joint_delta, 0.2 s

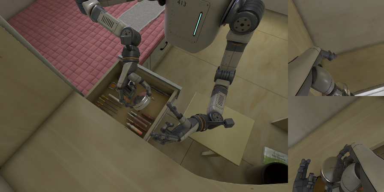R joints 90 46 -96 129 -147 55 -19, 458 19 930, 26 87 -43, 86 -41 -31, 44, tips 16 6 121, 15 85 119, 6 45 62, -10 43 56, -22 41 51. L joints 3 12 8 100 115 -47 23, 476 124 936, 13 -88 46, -99 -10 8, 96, tips 15 10 124, 24 -102 126, 6 -104 126, -10 -40 66, -22 -39 60. Torso joints 460. Camera 596 163 1398, -31 -27 -91, -56 82 -6

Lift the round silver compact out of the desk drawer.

R497542521482489449509485t501517499i501485498m500500500r500500500l500500500 L542490436435565496449499t500500500i500498500m500500500r500500500l501501500 T501
